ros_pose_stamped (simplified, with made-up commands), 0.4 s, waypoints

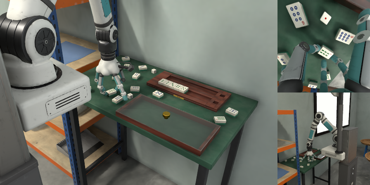R 432 132 22, 0 0 -100, -88 47 0, 42, tips 0 -29 147, 113 -37 129, 17 24 147, -17 23 147, -113 -37 129. Base. Camera -209 -632 612, 63 58 -52, 68 -73 1
pose: {position: {x: 0.4316, y: 0.1323, z: 0.0223}, orientation: {x: 0.516, y: -0.857, z: 0.001, w: 0.001}}
gripper: {position: 0.0416}
thumb: {thumb_x: 0.0000, thumb_y: -0.0286, thumb_z: 0.1466}
index: {index_x: 0.1126, index_y: -0.0369, index_z: 0.1291}
middle: {middle_x: 0.0170, middle_y: 0.0237, middle_z: 0.1465}
ring: {ring_x: -0.0167, ring_y: 0.0232, ring_z: 0.1466}
little: {little_x: -0.1133, little_y: -0.0371, little_z: 0.1286}
base: {forward: 0.0000, left: 0.0000, turn_left: 0.000}

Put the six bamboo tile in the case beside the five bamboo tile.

pose: {position: {x: 0.4328, y: 0.1311, z: 0.0383}, orientation: {x: 0.497, y: -0.868, z: -0.001, w: -0.002}}
gripper: {position: 0.0387}
thumb: {thumb_x: 0.0000, thumb_y: -0.0270, thumb_z: 0.1455}
index: {index_x: 0.1084, index_y: -0.0348, index_z: 0.1333}
middle: {middle_x: 0.0162, middle_y: 0.0231, middle_z: 0.1454}
ring: {ring_x: -0.0161, ring_y: 0.0218, ring_z: 0.1456}
little: {little_x: -0.1100, little_y: -0.0360, little_z: 0.1320}
